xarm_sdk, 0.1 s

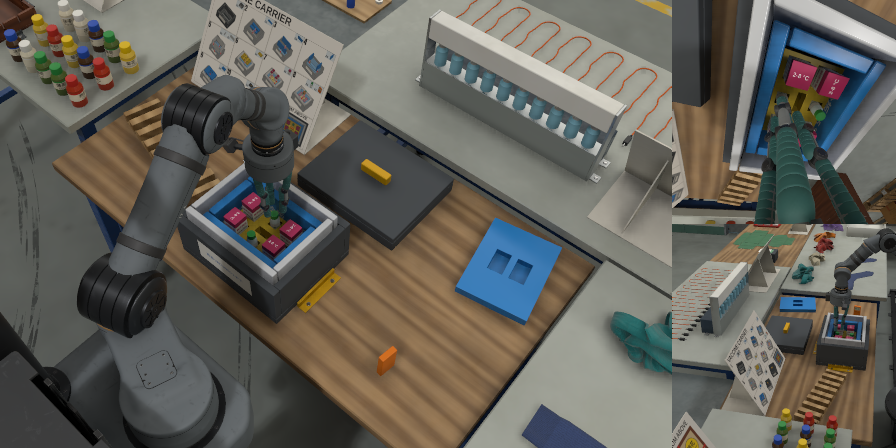R 535 266 140, 1 0 -100, -49 -87 0, 24. Base. Camera -87 -429 1345, 45 38 -81, 66 -75 2
arm.set_servo_cartesian([534.6, 265.6, 140.3, -179.8, -0.3, -29.6])
arm.set_gripper_position(162)
base.move(0.0, 0.0, 0.0)

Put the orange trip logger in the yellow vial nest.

arm.set_servo_cartesian([525.2, 238.4, 170.7, -179.6, 0.2, -24.9])
arm.set_gripper_position(182)
base.move(0.0, -0.1, 0.0)
